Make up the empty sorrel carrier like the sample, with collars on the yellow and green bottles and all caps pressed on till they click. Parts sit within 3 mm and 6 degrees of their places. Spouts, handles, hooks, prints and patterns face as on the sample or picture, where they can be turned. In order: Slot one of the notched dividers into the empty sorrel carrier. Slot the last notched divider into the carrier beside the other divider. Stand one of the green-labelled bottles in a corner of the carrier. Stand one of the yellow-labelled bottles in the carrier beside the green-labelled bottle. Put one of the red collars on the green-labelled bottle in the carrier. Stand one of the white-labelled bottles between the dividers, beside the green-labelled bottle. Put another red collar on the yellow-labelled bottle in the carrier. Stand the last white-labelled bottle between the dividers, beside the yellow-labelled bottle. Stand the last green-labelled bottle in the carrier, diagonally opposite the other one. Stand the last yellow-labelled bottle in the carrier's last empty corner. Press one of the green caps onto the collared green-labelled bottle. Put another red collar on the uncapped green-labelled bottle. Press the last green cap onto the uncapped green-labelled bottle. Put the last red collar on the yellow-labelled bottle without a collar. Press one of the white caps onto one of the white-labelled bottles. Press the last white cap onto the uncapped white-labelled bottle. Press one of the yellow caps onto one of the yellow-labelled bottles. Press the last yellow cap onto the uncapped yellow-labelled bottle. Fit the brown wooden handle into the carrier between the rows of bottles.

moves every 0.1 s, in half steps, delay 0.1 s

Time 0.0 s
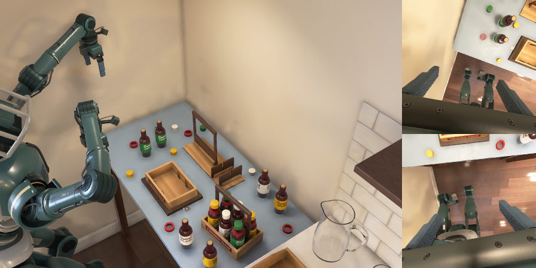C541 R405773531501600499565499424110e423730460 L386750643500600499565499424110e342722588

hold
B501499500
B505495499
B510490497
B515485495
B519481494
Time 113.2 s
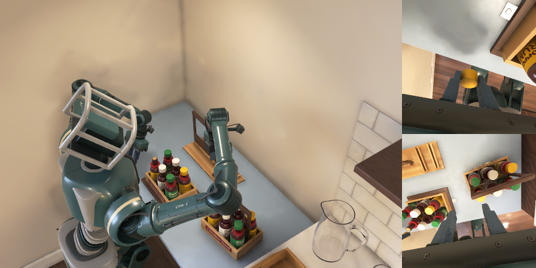C541 R511781529501600499554499416050e513740456 L420832589470592474565500424031e370770635

L574424468e588448497
L576428468
L574442470
L565458472
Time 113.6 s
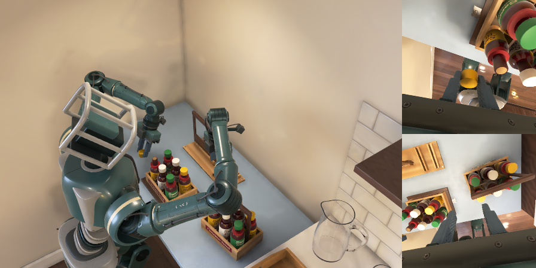C541 R512781529501600499554499416050e513740456 L435815582469591474565501424031e388760635

L546488481
L526512490
L511516496
hold
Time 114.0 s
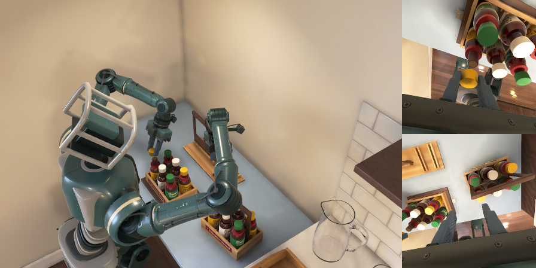C541 R512781529501600499554499416050e513740456 L446812578469591474565500424031e400757632

L500502500
hold
L500502500
L502512502502500498500
L502520502
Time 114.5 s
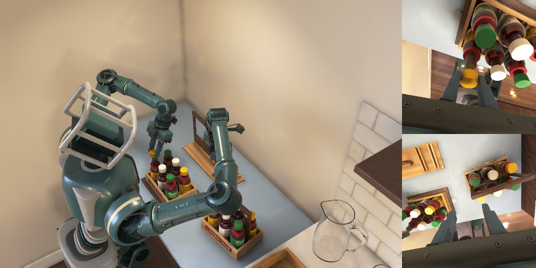C541 R512781529501600499554499416050e513740456 L446813578469591474565500424031e400758632

L500522500
L500520500
L500518500
L500518500
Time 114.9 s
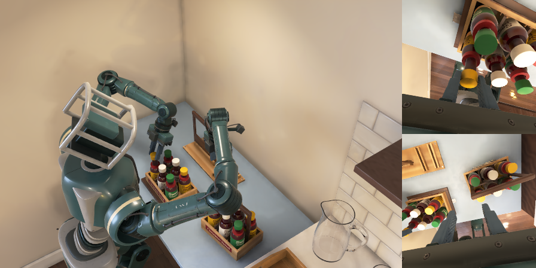C541 R512781529501600499554499416050e513740456 L446817578470592474565500424031e400759632

L500518500
L500518500e500498500
L500516500
L500516500
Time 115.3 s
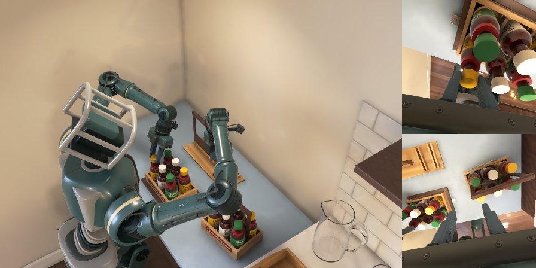C541 R512781529501600499554499416050e513740456 L446821578470592474565500424031e401760633

L500518500
L500522500
L498522500
hold
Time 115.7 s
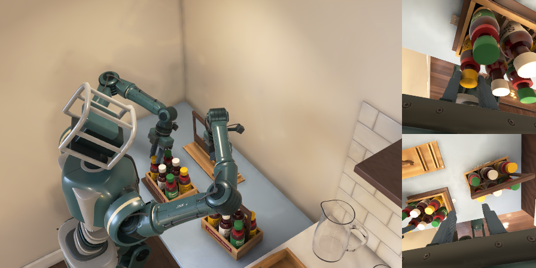C541 R511781529501600499554499416050e513740456 L447822578470592474565500424031e401760633

L498522502
hold
L498520500
L498512500
L498502500500500500513
L498500500
hold
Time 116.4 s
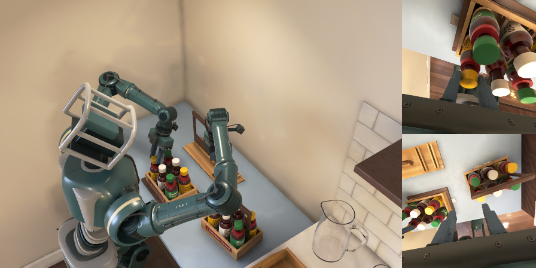C541 R512781529501600499554499416050e513740456 L447822578470592474565500424036e401761633

hold
L502496500
L502480500
L504462503502498500500
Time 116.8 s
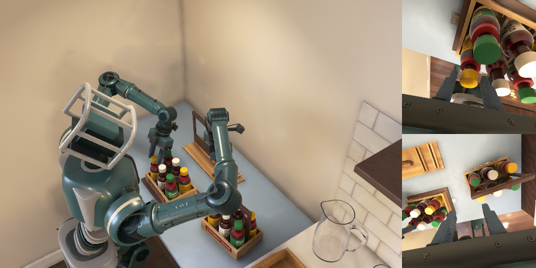C541 R512781529501600499554499416050e513740456 L446821578470592474565500424044e401760633

L513452508504486499500
L526454516505472495497
L536460526507464493500
L545470534507464493500
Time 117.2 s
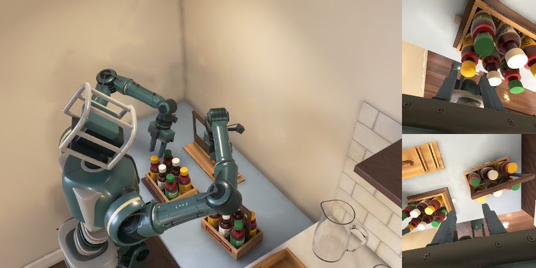C541 R512781529501600499554499416050e513740456 L449813579474593473573500431041e399757632

L551476537509464493500
L551480537509464493500e505480493
L550480539509464495500
L550482539509464495496
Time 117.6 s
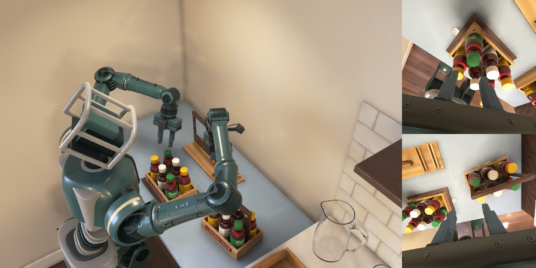C541 R512781529501600499554499416050e513740456 L460807587486595473589500454041e398754631

L550482539511464496500
L550482539511464498496
L550482541511464498500
L550482541511464498500
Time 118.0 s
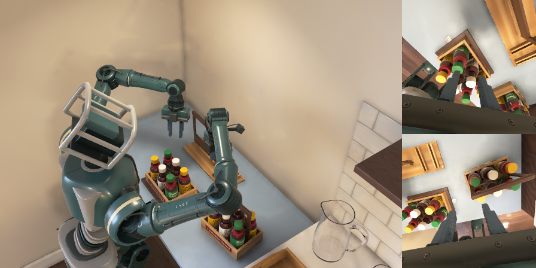C541 R512781529501600499554499416050e513740456 L471802595495597478598500479035e401751630

L548482541512464498500e525478484
L548482539512464500500e528478480
L548480539510464500500e530482481
L548480541510464502500
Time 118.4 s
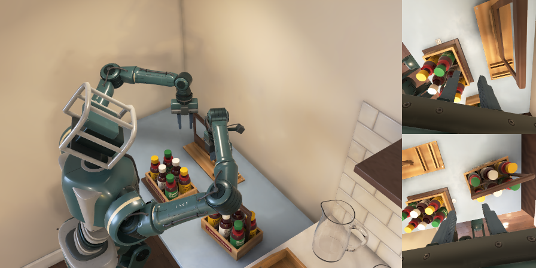C541 R512781529501600499554499416050e513740456 L483798605501599486599500510035e409746625

L548482541510464502500
L548488541512464502500
L548494541512464504500
L546502538510466504500
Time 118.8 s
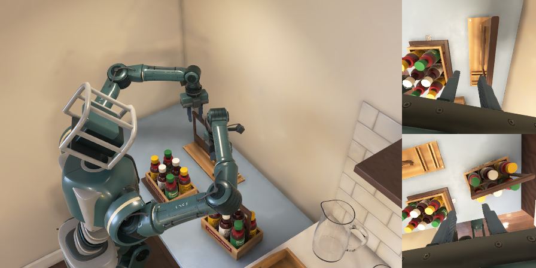C541 R512781529501600499554499416050e513740456 L492795613502600493594500533035e416745621

L533516530508472503500
L521526520506478503500
L511520510504488501500
hold
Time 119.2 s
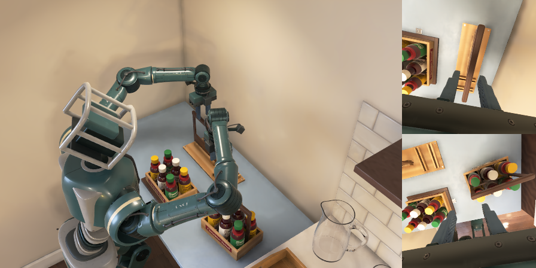C541 R512781529501600499554499416050e513740456 L500797619500600498585501553035e425747617

hold
hold
L498516500e498500502
L498534500e497506506
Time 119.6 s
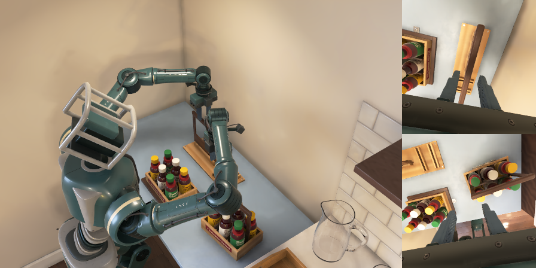C541 R512781529501600499554499416050e513740456 L500798619500600499584500555035e425747617

L500542500e499514508
L500542500500500500488e499516508
L500532500e499512506
L500520500e502506502
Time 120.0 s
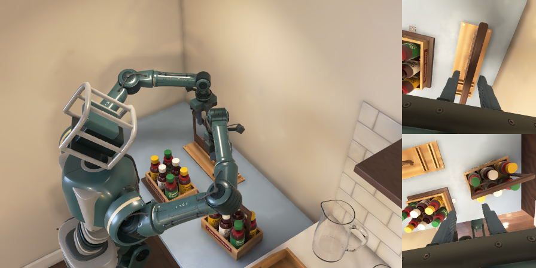C541 R512781529501600499554499416050e513740456 L500807619500600499584500555028e425750618

L500508500
hold
hold
L500500500500500500477
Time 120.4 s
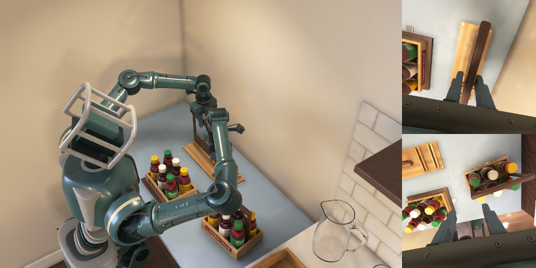C541 R512781529501600499554499416050e513740456 L500809619500600499584500555023e425750618

hold
hold
hold
hold
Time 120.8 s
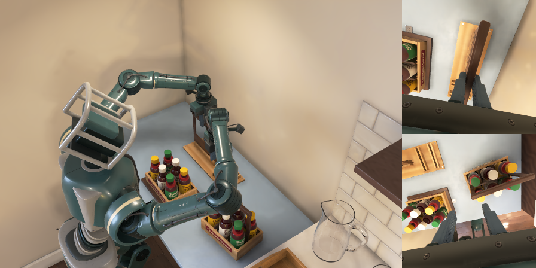C541 R512781529501600499554499416050e513740456 L500809619501600500584500554014e425750618

hold
L498482500
L498464500500500500500
L497442495
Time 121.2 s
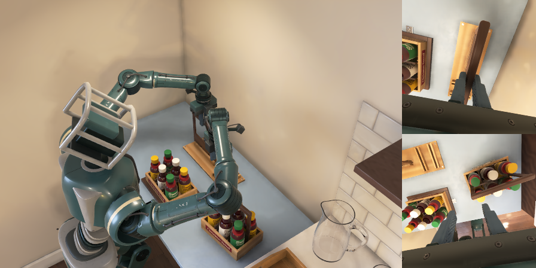C541 R512781529501600499554499416050e513740456 L500807620501600500584500554014e424749618

L494428489
L480420472
L467422454e471454493
L453430439e460452495
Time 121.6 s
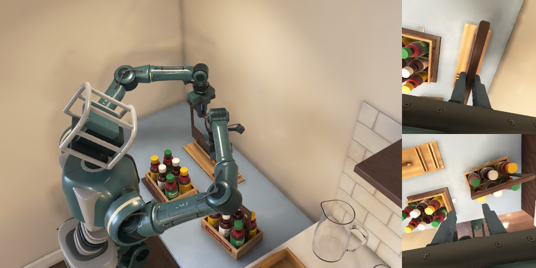C541 R512781529501600499554499416050e513740456 L497792615501600500584499554013e422744617

L447440428e456456497
L444448422e458462497
L443450419498500502500e460464495
L441452419e463466492
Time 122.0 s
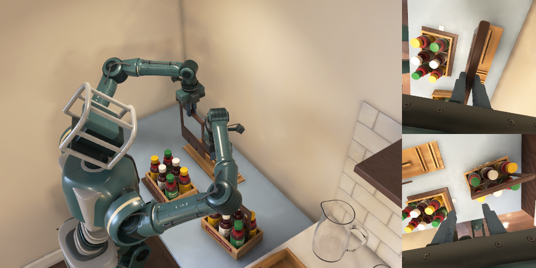C541 R512781529501600499554499416050e513740456 L484777598501600500584499554013e411732616

L441452419
L441452417
L443454417
L444464424
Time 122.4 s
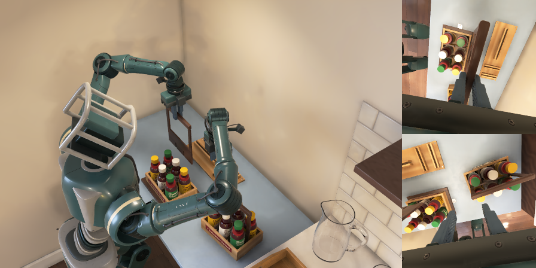C541 R512781529500600499554499416050e513740456 L470767580500600500584500554013e404725613

L449478431e477474482
L466502450
L483520471
L494518489
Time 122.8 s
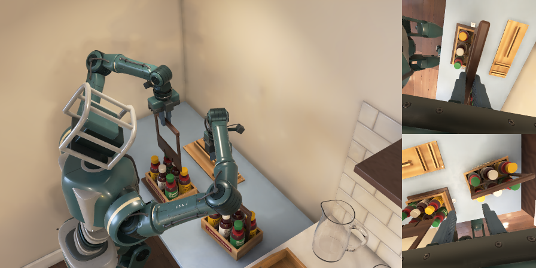C541 R511781529501600499554499416050e513740456 L462767569500600500584500554013e400722611

hold
hold
hold
L500516502
L500536502500498502500
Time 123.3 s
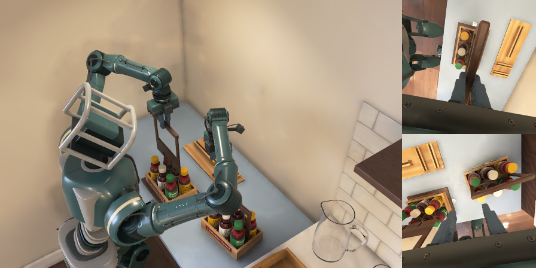C541 R512781529501600499554499416050e513740456 L462768569500600500584500554013e400722611

L500558502
L500570500
L500576500
L500576500e511516510
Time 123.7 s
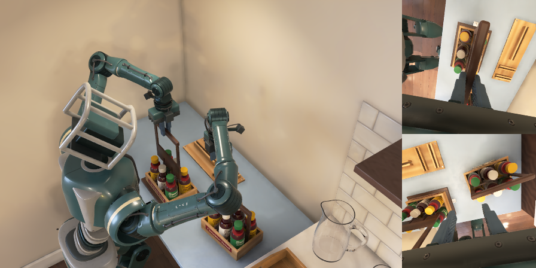C541 R512781529501600499554499416050e513740456 L462781569499600500584501555013e403727615

L500568500
L500554500
L500540500
L500532500
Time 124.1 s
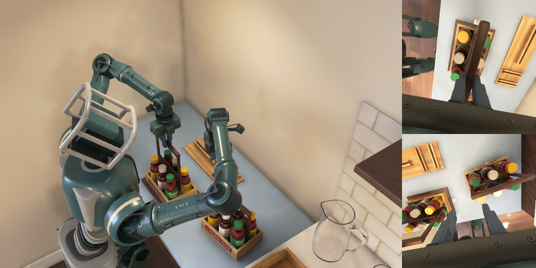C541 R512781529501600499554499416050e513740456 L462794569499600500584501555013e404729616

L500524500
L498522500
L500522500
L500524500
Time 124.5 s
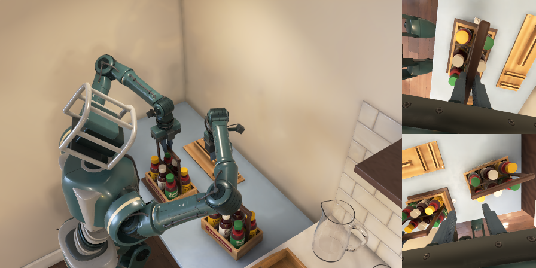C541 R512781529501600499554499416050e513740456 L462800569499600500584501555013e406731617

L500526500
L500530500
L500528500
L500524500
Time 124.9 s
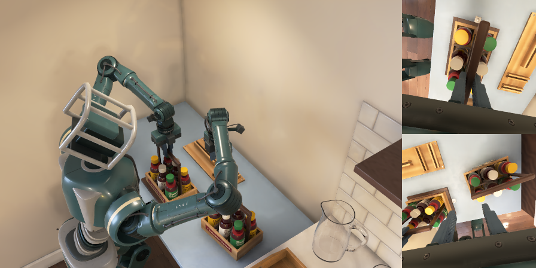C541 R512781529501600499554499416050e513740456 L462807569499600500583501555013e408734618

L500516498
L500508500
L500502500
hold
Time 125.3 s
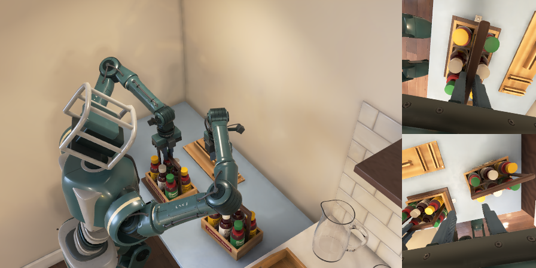C541 R512781529501600499554499416050e513740456 L462810569499600500583501555013e409734618

hold
L500502500500500500513
L498498500
L498482500e493488495
L500464502
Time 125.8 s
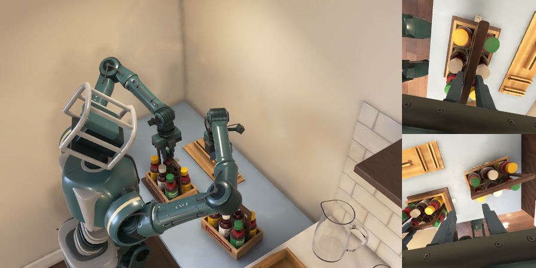C541 R512781529501600499554499416050e513740456 L462810569499600500583501555026e409734618

L496456510
L488456520500500500507
L470468544
L457480564500500500505
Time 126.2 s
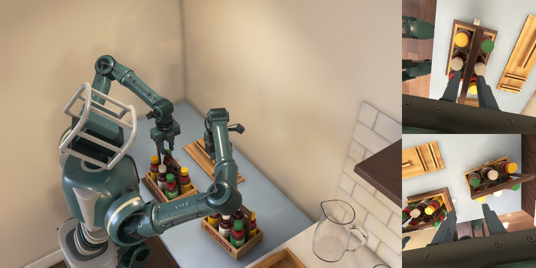C541 R512781529501600499554499416050e513740456 L461801571499600500583501555033e404732618

L448492578
L446500582e411534532
L448502580e414536526
L451502575e424540520
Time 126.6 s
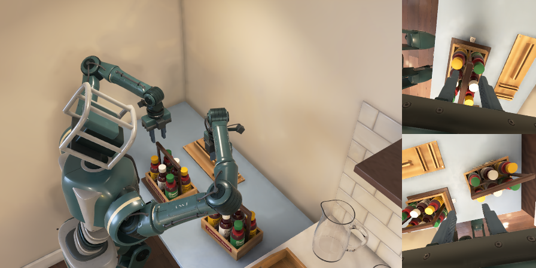C541 R512781529501600499554499416050e513740456 L451799587500600499583501555038e387738626

L462502558
L473502538
L486500520
hold
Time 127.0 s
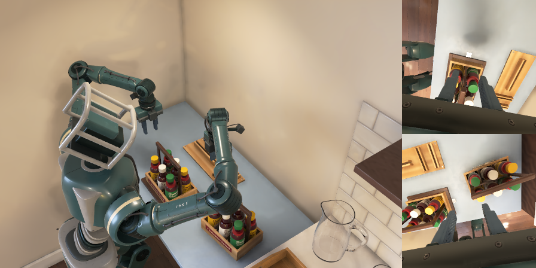C541 R511781529501600499554499416050e513740456 L442799600500600499583501555038e373745629

hold
hold
hold
hold
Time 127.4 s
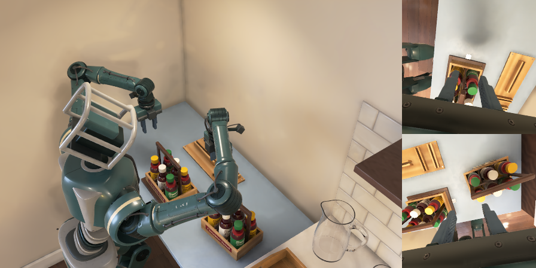C541 R512781529501600499554499416050e513740456 L442799601499600500583501555038e373746629

hold
hold
hold
hold
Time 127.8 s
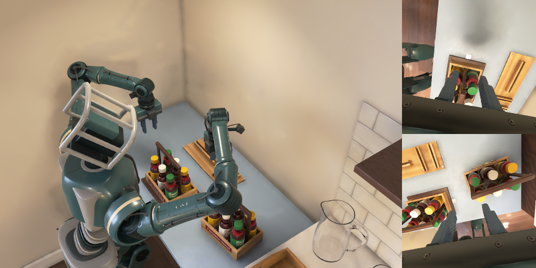C541 R512781529501600499554499416050e513740456 L442799601499600500583501555038e373746629

hold
hold
hold
hold
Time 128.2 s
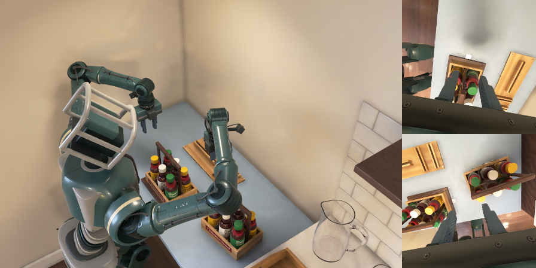C541 R512781529501600499554499416050e513740456 L442799601499600500583501555038e373746629

done
